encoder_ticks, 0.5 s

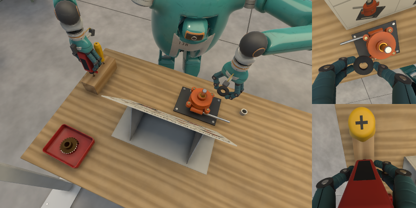R joints 114 131 -102 127 100 -82 -46, 281 -478 143, 1 0 -100, 44 90 1, 42, tips 0 -28 145, 12 31 146, -12 31 146. L joints 104 52 -70 108 -83 92 -55, 438 78 150, 0 0 -100, -70 -71 0, 39, tips 0 29 145, 12 -27 146, -12 -29 146. Torso joints 444. Base. Camera 822 -228 727, -50 5 -87, 4 100 3
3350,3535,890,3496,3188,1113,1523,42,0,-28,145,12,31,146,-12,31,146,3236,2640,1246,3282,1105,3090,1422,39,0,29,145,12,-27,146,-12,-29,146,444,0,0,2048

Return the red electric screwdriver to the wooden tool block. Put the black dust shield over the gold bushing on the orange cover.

3350,3536,890,3497,3188,1113,1524,63,0,-41,145,12,40,146,-12,40,146,3268,2520,1239,3237,1099,3091,1500,25,0,18,142,12,-20,145,-12,-20,144,444,0,0,2048
